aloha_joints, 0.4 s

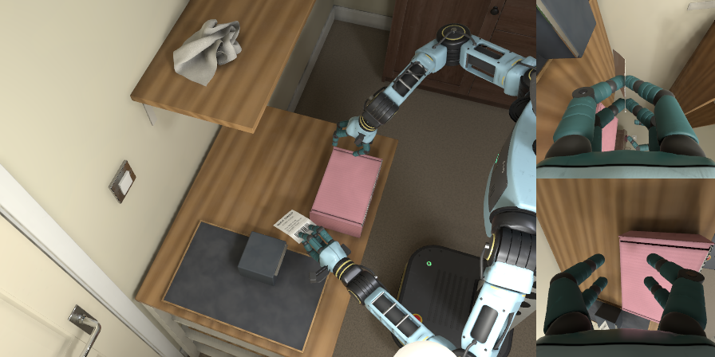R joints 78 37 -85 106 59 -83 -109, 520 -101 163, 37 0 -93, -93 0 -37, 54, tips 19 -35 131, 19 35 131, -19 35 131, -19 -35 131. L joints -2 60 -26 111 -124 -4 -9, 543 221 162, 85 -51 -13, 8 -12 99, 0, tips 18 4 131, 19 -7 130, -19 -6 130, -19 5 130. Torso joints 753. Base. Camera 347 803 1517, 23 -45 -86, -94 -34 -7
[-0.035, 1.039, -0.447, 1.929, -2.167, -0.070, -0.149, 0.00, 0.018, 0.004, 0.131, 0.019, -0.007, 0.130, -0.019, -0.006, 0.130, -0.019, 0.005, 0.130, 1.355, 0.637, -1.490, 1.855, 1.028, -1.440, -1.909, 0.48, 0.019, -0.035, 0.131, 0.019, 0.035, 0.131, -0.019, 0.035, 0.131, -0.019, -0.035, 0.131, 0.753, 0.000, 0.000, 0.000]

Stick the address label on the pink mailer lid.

[0.959, 1.239, -1.526, 1.864, -2.728, -0.266, 0.652, 0.00, 0.018, -0.008, 0.124, 0.019, 0.011, 0.121, -0.019, 0.011, 0.121, -0.019, -0.010, 0.122, 1.355, 0.638, -1.489, 1.857, 1.028, -1.441, -1.908, 0.48, 0.019, -0.035, 0.131, 0.019, 0.035, 0.131, -0.019, 0.035, 0.131, -0.019, -0.035, 0.131, 0.753, 0.000, 0.000, 0.000]
